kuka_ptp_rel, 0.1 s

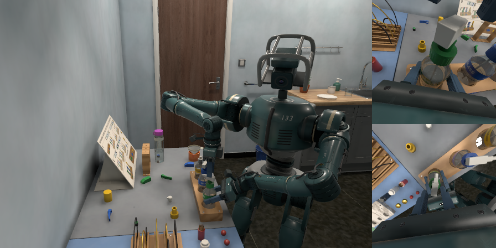R joints 107 46 -101 126 -80 84 147, 351 -148 200, 1 0 -100, -93 -38 -1, 32. L joints 78 10 -120 114 -7 -47 96, 352 -155 77, 43 -77 -47, -87 -49 0, 57. Torso joints 447. Base. Camera 1183 385 753, -74 -59 -33, -63 78 1

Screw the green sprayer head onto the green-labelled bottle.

R: PTP_REL {A1 -0.34, A2 0.15, A3 0.40, A4 0.08, A5 -0.10, A6 0.16, A7 -11.64}
L: PTP_REL {A1 0.06, A2 0.00, A3 0.02, A4 0.07, A5 0.07, A6 -0.04, A7 -0.02}
L: GRIP(47.3)
